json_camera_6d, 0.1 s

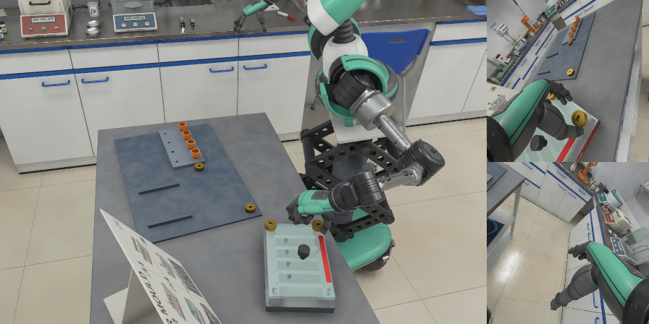R 32 -524 1715, -3 79 61, -100 -4 0, 96, tips 15 -12 123, 21 106 124, 4 106 125, -13 107 122, -28 104 102. L 162 154 1064, -9 76 65, 86 39 -33, 55, tips 20 -5 125, 24 -75 125, 7 -75 125, -10 -40 66, -21 -39 60. Base. Camera 844, 3 -79 -61
{"right": {"position": [0.032, -0.524, 1.715], "rotation": [-0.023, 0.613, -0.790, -0.999, -0.037, 0.001], "gripper": 0.096, "thumb": [0.015, -0.012, 0.123], "index": [0.021, 0.106, 0.124], "middle": [0.004, 0.106, 0.125], "ring": [-0.013, 0.107, 0.122], "little": [-0.028, 0.104, 0.102]}, "left": {"position": [0.162, 0.154, 1.064], "rotation": [0.501, -0.527, 0.687, 0.860, 0.388, -0.330], "gripper": 0.055, "thumb": [0.020, -0.005, 0.125], "index": [0.024, -0.075, 0.125], "middle": [0.007, -0.075, 0.125], "ring": [-0.010, -0.040, 0.066], "little": [-0.021, -0.039, 0.060]}, "base": [0.000, 0.000, 0.000]}

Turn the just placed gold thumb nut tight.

{"right": {"position": [0.030, -0.523, 1.715], "rotation": [-0.023, 0.613, -0.790, -0.999, -0.035, 0.002], "gripper": 0.096, "thumb": [0.015, -0.012, 0.123], "index": [0.021, 0.106, 0.124], "middle": [0.004, 0.106, 0.125], "ring": [-0.013, 0.107, 0.122], "little": [-0.028, 0.104, 0.102]}, "left": {"position": [0.146, 0.142, 1.079], "rotation": [0.502, -0.524, 0.688, 0.859, 0.395, -0.325], "gripper": 0.036, "thumb": [0.014, -0.024, 0.123], "index": [0.024, -0.075, 0.125], "middle": [0.007, -0.074, 0.125], "ring": [-0.010, -0.040, 0.065], "little": [-0.021, -0.039, 0.060]}, "base": [0.000, 0.000, 0.000]}
